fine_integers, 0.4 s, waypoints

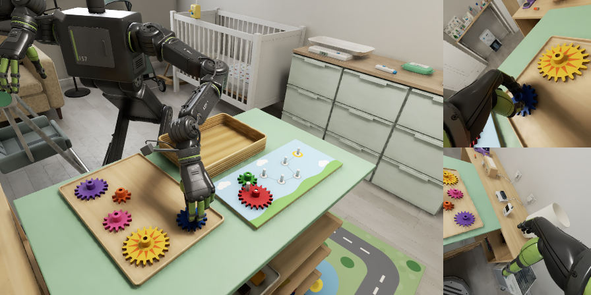R 426 -13 284, 0 0 -100, 100 0 0, 96, tips 15 -12 123, 21 106 124, 4 106 125, -13 107 122, -28 104 102. L 580 509 34, 1 -1 -100, -81 -58 0, 16, tips 15 -30 124, 23 -62 125, 6 -61 125, -10 -40 64, -21 -39 58. Camera 1101 660 605, -82 -13 -55, -18 98 5
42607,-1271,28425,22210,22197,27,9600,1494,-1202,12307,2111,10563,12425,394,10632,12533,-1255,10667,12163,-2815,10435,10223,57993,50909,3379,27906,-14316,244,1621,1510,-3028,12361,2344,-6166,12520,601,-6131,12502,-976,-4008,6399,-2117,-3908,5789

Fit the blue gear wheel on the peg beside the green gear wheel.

42607,-1256,28428,22207,22199,23,9600,1492,-1201,12307,2112,10563,12425,394,10631,12533,-1256,10666,12163,-2816,10434,10224,57988,50882,4312,27907,-14314,242,50,1735,-5114,11649,2190,-5087,12165,546,-5106,12065,-971,-4002,5966,-2046,-3962,5406
